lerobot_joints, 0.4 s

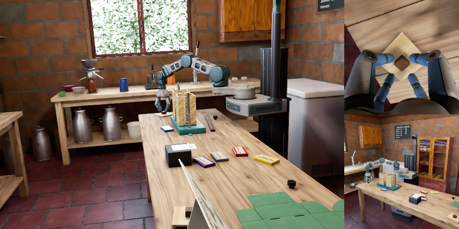R joints 39 15 63 57 0 59 -75, 486 -527 57, 0 0 -100, 94 35 0, 54, tips 0 -37 157, 37 0 157, 0 37 157, -37 0 158. Torso joints 595. Base. Camera 1103 1839 567, -27 -94 -22, -96 29 -5
{"j1.pos": 39.4, "j2.pos": 15.3, "j3.pos": 63.1, "j4.pos": 57.5, "j5.pos": 0.1, "j6.pos": 59.2, "j7.pos": -75.1, "grip.pos": 34, "thumb_x.pos": 0.0, "thumb_y.pos": -36.8, "thumb_z.pos": 157.4, "index_x.pos": 36.7, "index_y.pos": 0.0, "index_z.pos": 157.2, "middle_x.pos": 0.0, "middle_y.pos": 36.5, "middle_z.pos": 157.4, "ring_x.pos": -37.0, "ring_y.pos": 0.0, "ring_z.pos": 157.7, "t1.pos": 595.1, "forward.pos": 0.0, "left.pos": 0.0, "turn_left.pos": 0.0}

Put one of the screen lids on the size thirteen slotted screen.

{"j1.pos": 39.7, "j2.pos": 14.9, "j3.pos": 66.3, "j4.pos": 56.8, "j5.pos": 0.1, "j6.pos": 56.8, "j7.pos": -75.0, "grip.pos": 16, "thumb_x.pos": 0.0, "thumb_y.pos": -19.6, "thumb_z.pos": 154.6, "index_x.pos": 17.6, "index_y.pos": 0.0, "index_z.pos": 153.4, "middle_x.pos": 0.0, "middle_y.pos": 16.3, "middle_z.pos": 153.0, "ring_x.pos": -15.7, "ring_y.pos": 0.0, "ring_z.pos": 152.8, "t1.pos": 595.1, "forward.pos": 0.0, "left.pos": 0.0, "turn_left.pos": 0.0}
